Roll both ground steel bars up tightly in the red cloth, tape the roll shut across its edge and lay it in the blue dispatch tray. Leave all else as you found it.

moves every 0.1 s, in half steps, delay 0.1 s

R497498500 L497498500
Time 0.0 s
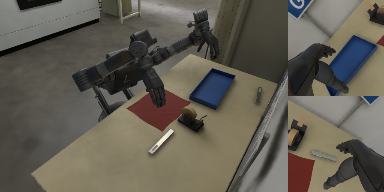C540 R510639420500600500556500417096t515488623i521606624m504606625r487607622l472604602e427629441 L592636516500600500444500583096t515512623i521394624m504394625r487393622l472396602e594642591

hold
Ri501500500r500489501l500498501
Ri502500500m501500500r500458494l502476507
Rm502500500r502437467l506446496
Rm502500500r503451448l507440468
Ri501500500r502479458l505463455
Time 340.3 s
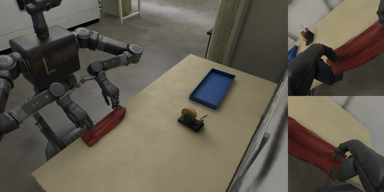C540 R424682415515599499578487439035t515522624i524572625m506572626r491540565l479539558e345641370 L451682453507599487424514563035t515478625i523428626m506428625r490460566l479461560e482644533

Rr499501501 L499498501
R496500501499500499500l500500501 L499500501499500499500
R482506510489504492500 L494508506493500490500
R469516517480506483500 L493518510486498480500
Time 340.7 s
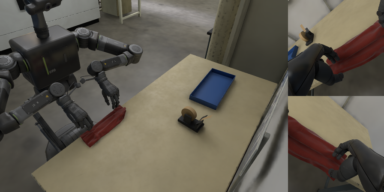C540 R423683415517599496577484439036t515522624i524572625m506572626r490540566l479539560e346642371 L451682453509598485424516563036t515479624i523428625m506428625r490460566l478461560e482645533

R470526519470506470500 L490528513474498469500
R483532511466502461500e494552520 L492534509466498461500e482546507
R490540507460500452500e499552521 L490542507462500453500e479546499
R494542506457500446500t500502500i500498500m500497500e497556525 L493542504457500446500t500497500i500502500m500502500e475552494
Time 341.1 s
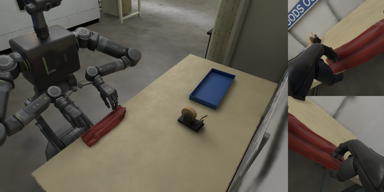C540 R420689417539588474568453444036t515522624i524572625m506572626r490540566l479539560e345652374 L450689454533588466431547556036t515479624i523428625m506428625r490460566l478461560e478654534

R497536506455500444500i500499500m500498500e482574535 L496534501455500444500i500501500r500500499e462568510
R500526503455500444500t501507499i499497500m500496499r500500499l500500499e462582544 L497526500452500444500t501492499i500503500m500504499r500500498l500499498e451578530
R499518501459500448500t500499500i499500500m500499500r500500501l501500500e455576545 L499518501457502449500t500499500i500499500m500501500r499500500l501500500e449574537
R499512501464500456500t500504499i500498499m500497499r500500499l500500499e461560540 L499512501464502456500t500496499i500502499m500503499r500500499l501500500e453558533
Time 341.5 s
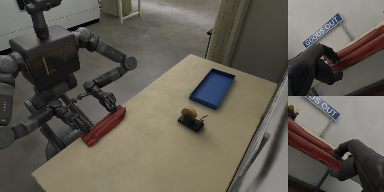C540 R421694416567557452544418463029t515526624i523570625m506569625r490540566l479539559e340667382 L451694453560557444456582536027t515473624i523430625m506431625r490460565l479461559e470668538

R500504500476498470500t500499500i501499500m500499500r500500501l500500501e472538528 L500502500476500470500t500501500i500501500m500501500r500500501l500500501e468538524
R501496499486498483500t500503500i501496500m500495500 L501496499486500483500t500497500i500503500m500504500
R503492497496500496500t500502501e486508506 L503492497496500496500i500503501m500504501e492508514
R503490497503500503500i500496500m500496500e483504503 L503490497504500504500i500504500m500504500e494504517
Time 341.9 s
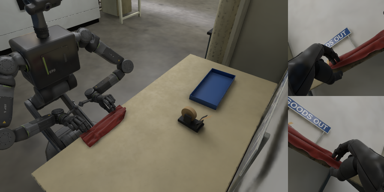C540 R421693416574541447532409474024t515527624i524567625m506564625r490540566l478539560e335672386 L451693453567541438468591526023t515471624i523432625m506435625r490460566l478461560e465673542

R501488499509500511500t500503500i500496500m500495500 L501488499509500511500t500497500i500504500m500505500
R501486499513500516500t500504500i500496500 L501486499513500516500i500505500m500505500
R503486497518500521500t500504500i500496500m500495500 L504486499517500520500t500497500i500504500m500505500
R504484496521500527500t500504500i500496500m500495500 L506486497521500527500t499497500i500505500m500505500
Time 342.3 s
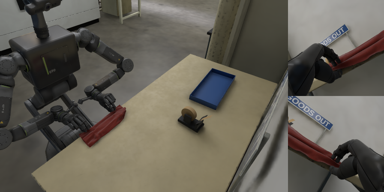C540 R421692416569553450541415466015t515531624i524562625m506559625r490540566l478539560e333670385 L451692453562553442459585534014t516468624i523438625m506441625r490460566l478461560e466672544

R506482494527500535500t500504500i500496500m500495500 L506484497528500537500i500505500m500505500e520476500
R507482496536500544500t499505500i500496500m500495500 L506482494536500544500t500497500i500505500m500505500e525470491
R508484494541500549500t499505500i499496500m500495500 L508482494540500548500t500497500i500505500m500505500e527466484
R507486496541500549500t500505500i499495500m500495500 L507486493541500549500t500497501i500505500m500505500e527466479
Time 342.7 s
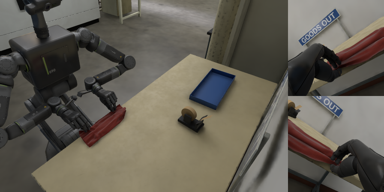C540 R422690415550579466561439449004t515536624i524557625m506553625r490540566l478539560e335665381 L452690452544579457438561550004t515465624i524444626m506447625r490460566l478461560e470666543

R503492497528500534500t500505500i500495500m500495500l500500499 L503490497528500534500t500496501i500505500m500505500
Rt500505500i500495500m500495500 L499494499513500516500t500495500i500506500m500505500
R499500501503500506500t500505500i500495500 L497500503504500504500t500493500i500506499
Rt500507499i500495499m500498499 Lt500492499i500505499
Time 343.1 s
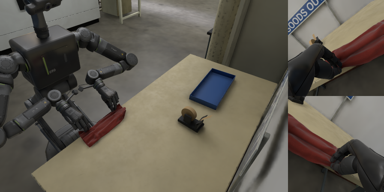C540 R422689415537590476569456443000t515539625i524551626m506550627r490540566l478539559e337661379 L452689452531590468430544557000t515462625i524450625m507451627r490460566l478461560e472663541

R499500501t500508499i500495499l501500500 Lt500492499
Rt500506498i499498499m500495497r500500499 Li499501499m499505497
Rt500511496i498496499m499492497r500500498l501500499 Lt501489496i498504498m499507496r500500498l501500499
Rt501516493i497493497m499490495r500500497l501500497 Lt501483494i497507498m499510495r500500497l501500497
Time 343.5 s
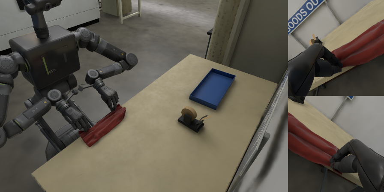C540 R422689415537590476570456443000t515542625i524550625m507549626r490540566l479539559e337662379 L452689452531590468430544557000t515459626i524451625m506450627r490460566l479461560e472663541

Rt501516493m499491495r500500497 Lt501482493i498508498m499510495r500500497
Rr500500497l501500497 L500500500r500500497l501500497
Rm498493496r500500497 Lm498510495r500500497
Rt500514495r500500497l500500498 Lr500500497l500500498
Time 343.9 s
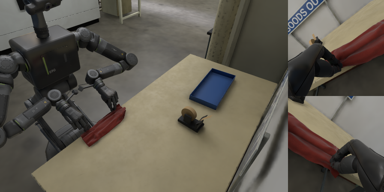C540 R422689415537590476570456443000t517543624i524550626m507546625r490540562l479539555e337662379 L452689452531590469430544557000t515459625i524453624m507451626r490460562l479461556e472663541

Rr500500497l500500498 Lr500500497l500500498
Rr500501497l500500498 Ll500500498
Rr500501497l500501498 Li497505498r500499497l500499498
Ll500499498
Rt499502499i499499499m500503500r500501500l500501501
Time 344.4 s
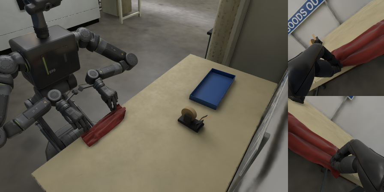C540 R422689415537590476570456443000t516544624i524550626m506546625r490541558l479540552e337662379 L452689452531590468430544557000t515459625i523453625m506451626r490459558l479460553e472663541

Rt500514495i498492497m499494497r500502500l500501500 Lr500499499l500499499
Rr500502499l500501499 Ll500499499
Lr499499499
Rt501513495r499501498l500501499 Lr499499499l500499499
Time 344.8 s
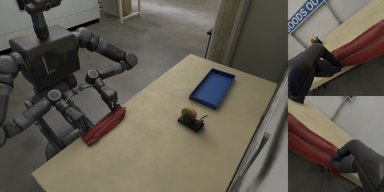C540 R422689415537590476570456443000t516545624i525550626m504545625r490543556l478542551e337662379 L452689452531590468430544557000t515459625i523453625m506451626r490458556l478458551e472663541

Lr500498499
hold
Lr500499500
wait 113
R499498501t501512495i497493497
R497496503t500502498i499500500m502503499r500499502l501499501
R496498504499500499500t500485501i501513501m501518502r501497506l501498505
R496500504t499476501i501522500m501528501r501496506l501498507
R494504506494500492500t499477501i500519500m501523501r500499507l500499504
